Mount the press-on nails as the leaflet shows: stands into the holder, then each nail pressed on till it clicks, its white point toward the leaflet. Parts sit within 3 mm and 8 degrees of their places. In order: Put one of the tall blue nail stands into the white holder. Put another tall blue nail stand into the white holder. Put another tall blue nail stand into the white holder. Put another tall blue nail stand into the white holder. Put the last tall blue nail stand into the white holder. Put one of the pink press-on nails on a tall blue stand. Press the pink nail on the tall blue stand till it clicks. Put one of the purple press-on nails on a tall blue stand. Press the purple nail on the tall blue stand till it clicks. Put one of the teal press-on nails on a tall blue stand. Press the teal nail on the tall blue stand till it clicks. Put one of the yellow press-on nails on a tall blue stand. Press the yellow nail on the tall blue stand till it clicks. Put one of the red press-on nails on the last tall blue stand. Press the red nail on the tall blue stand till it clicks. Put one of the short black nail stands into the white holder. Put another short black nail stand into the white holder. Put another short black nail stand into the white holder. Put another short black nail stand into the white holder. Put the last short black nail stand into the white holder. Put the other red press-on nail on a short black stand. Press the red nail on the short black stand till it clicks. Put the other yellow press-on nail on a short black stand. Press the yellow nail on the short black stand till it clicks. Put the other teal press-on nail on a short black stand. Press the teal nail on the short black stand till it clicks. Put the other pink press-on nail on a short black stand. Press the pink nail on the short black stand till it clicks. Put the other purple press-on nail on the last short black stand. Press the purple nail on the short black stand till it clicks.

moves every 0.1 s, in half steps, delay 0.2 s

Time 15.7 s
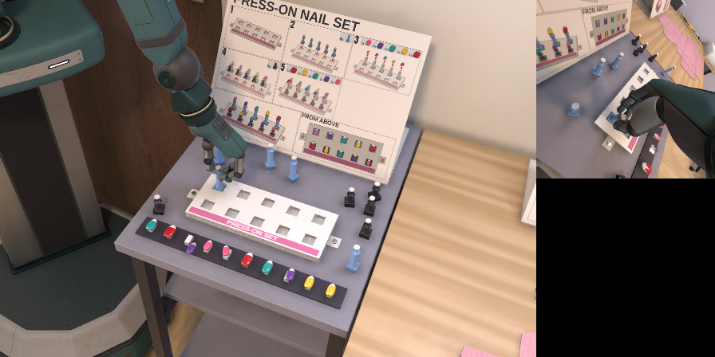C546 R480693446476597509591526468017t515531625i524564625m506563626e429555459

R500476523493476505500i499500500m500501499
R500484531492470507500t500500499
R499492536494466508500
R500496538494464508500
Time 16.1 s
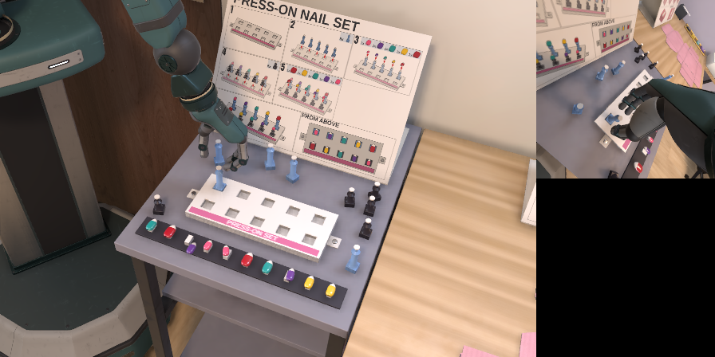C546 R480686448473596504594527477033t515522625i524571625m506571626e425551462

R500498538492464507500
R500498538492464507500
R500502538494464508500
R500504538494464508500
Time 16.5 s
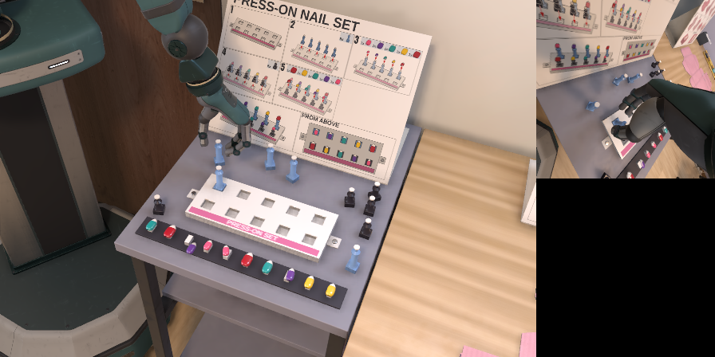C546 R480685456469595491595531501033t515523624i523571625m506571625e425550466

R498508537493466505500
R496510533493468505500
R498512524496476505500
R499512517497486503500
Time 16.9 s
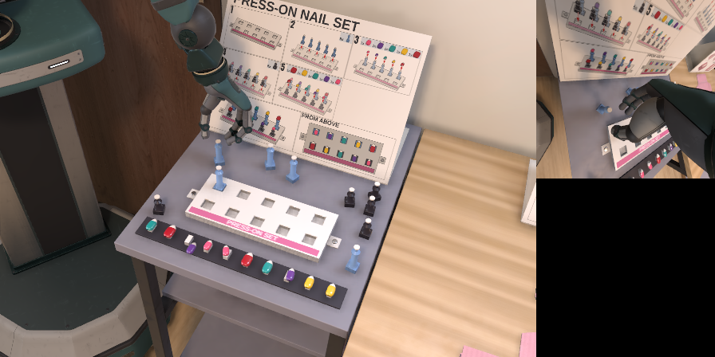C546 R480686463469592477590537524033t515523624i523571625m506571625e427550470

R500508510499492502500
R501506506
hold
hold
